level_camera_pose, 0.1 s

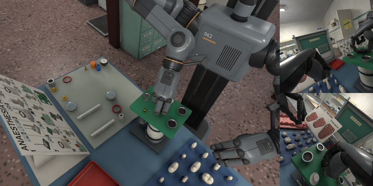R 119 496 350, 1 100 -1, -40 0 -92, 27, tips 15 26 123, 25 68 125, 6 70 125, -14 43 56. L 261 488 200, -55 82 15, 77 44 46, 0, tips 16 -38 123, 24 -49 124, 6 -50 124, -13 -51 121. Base. Camera 723, 6 77 63, 100 -7 0
R530624338501600499460500408027t500500500i500500500m500500500r500500500 L565622300445582515577544546000t500500500i500500500m500500500r500500500 B500500500

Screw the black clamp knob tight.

R529624338500600501457501410012t507521494i499487497m500486495 Lt500497499i500497500m500500499r499499500
